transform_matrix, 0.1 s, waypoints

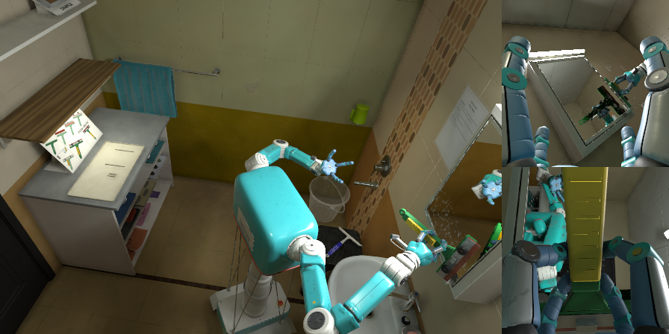R 370 -484 657, 98 20 2, 12 -69 72, 37, tips 0 -25 121, 25 0 122, 0 26 121, -25 0 121. L 336 27 565, -11 -70 70, -99 6 -9, 126, tips 0 73 123, 73 0 123, 0 -73 123, -73 0 123. Base. Camera -511 -802 1541, 32 66 -68, 92 -37 7
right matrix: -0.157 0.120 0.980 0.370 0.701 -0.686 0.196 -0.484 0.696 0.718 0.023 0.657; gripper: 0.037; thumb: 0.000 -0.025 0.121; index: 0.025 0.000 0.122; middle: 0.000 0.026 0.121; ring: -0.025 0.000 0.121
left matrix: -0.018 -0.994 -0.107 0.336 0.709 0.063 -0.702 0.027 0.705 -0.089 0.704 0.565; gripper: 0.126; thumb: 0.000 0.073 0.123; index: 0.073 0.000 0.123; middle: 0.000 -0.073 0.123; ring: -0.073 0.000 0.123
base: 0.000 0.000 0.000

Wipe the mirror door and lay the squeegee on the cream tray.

right matrix: -0.148 0.121 0.982 0.377 0.695 -0.693 0.190 -0.487 0.704 0.710 0.019 0.657; gripper: 0.023; thumb: 0.000 0.004 0.103; index: -0.015 -0.007 0.091; middle: -0.002 -0.009 0.100; ring: 0.013 -0.007 0.094
left matrix: -0.023 -0.994 -0.111 0.337 0.705 0.062 -0.707 0.027 0.709 -0.095 0.699 0.564; thumb: 0.000 0.072 0.123
base: 0.000 0.000 0.001
